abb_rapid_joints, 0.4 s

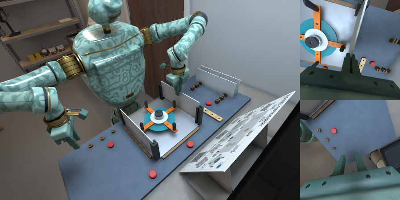R joints 129 76 -108 117 -119 116 -68, 422 -373 999, 0 0 -100, 94 -35 0, 30. L joints 119 36 -106 113 -108 95 45, 457 134 954, 1 0 -100, 1 100 0, 3. Torso joints 258. Base. Camera 893 -313 1452, -65 40 -65, 62 78 -13
T_ROB_R: MoveAbsJ [129.2,75.7,-108.4,116.7,-118.6,116.4,-68.3], vmax, fine, tool0;
T_ROB_R: g_MoveTo 30.0;
T_ROB_L: MoveAbsJ [118.5,35.5,-106.2,112.5,-107.7,94.6,45.0], vmax, fine, tool0;
T_ROB_L: g_MoveTo 3.1;
Set_torso [258.4];
Set_base [0.0,0.0,0.0];

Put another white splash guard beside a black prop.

T_ROB_L: MoveAbsJ [115.6,35.5,-107.4,112.9,-110.1,92.0,46.9], vmax, fine, tool0;
T_ROB_L: g_MoveTo 0.1;
